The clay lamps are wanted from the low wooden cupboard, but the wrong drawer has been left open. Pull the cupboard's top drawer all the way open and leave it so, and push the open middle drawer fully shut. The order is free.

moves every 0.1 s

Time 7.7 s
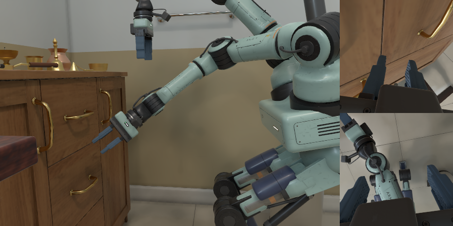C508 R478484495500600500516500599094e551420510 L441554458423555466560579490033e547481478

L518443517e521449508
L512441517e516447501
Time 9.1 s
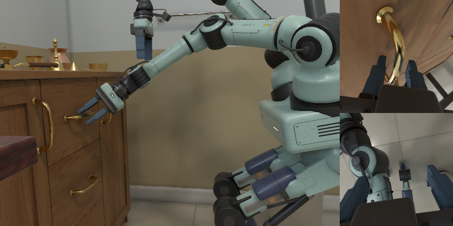C508 R478484495500600500516500599094e551421510 L429533462424555466561579490033e539465470

hold
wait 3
Le498496497
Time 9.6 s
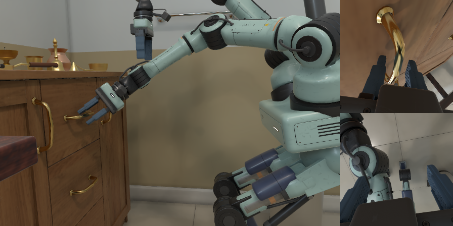C508 R478484495500600500516500599094e551421510 L429533462423555466561579490033e539465470

hold
hold
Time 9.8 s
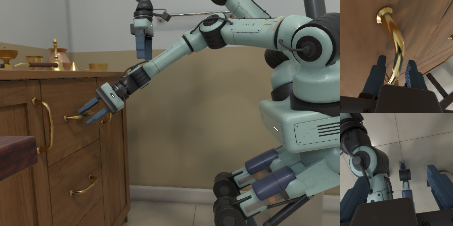C508 R478484495500600500516500599094e551421510 L429532462423555466561579490033e538464470

hold
R500500502 L499500500500500500467
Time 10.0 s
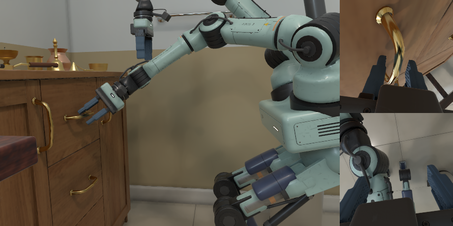C508 R478484495500600500516500599094e551421510 L429533462423555466561579490033e538464470

R502498510
R504496522
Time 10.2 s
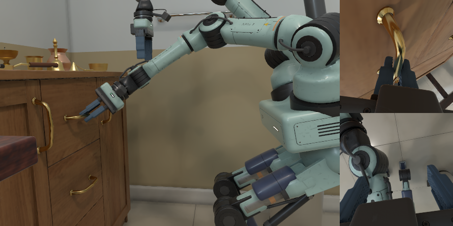C508 R478484496500600500516500599094e551421510 L428532462423555466561579490013e538464469

R506493535
R507492544
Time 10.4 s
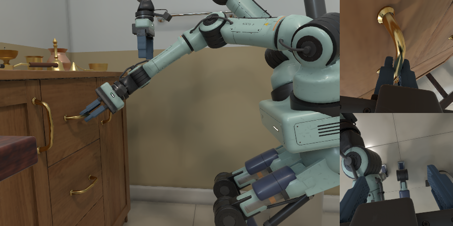C508 R479483501500600500516500599094e553420512 L429532462423555466561579490013e538464469

R508491547
R508491548
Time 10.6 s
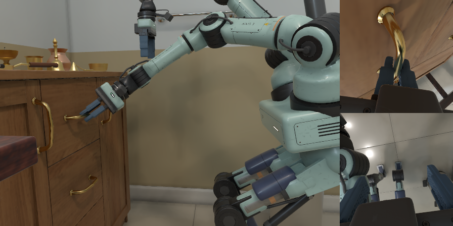C508 R480482509500600500516500599094e555419515 L429532462423555466561579491013e538464469

R507493542
R505494533
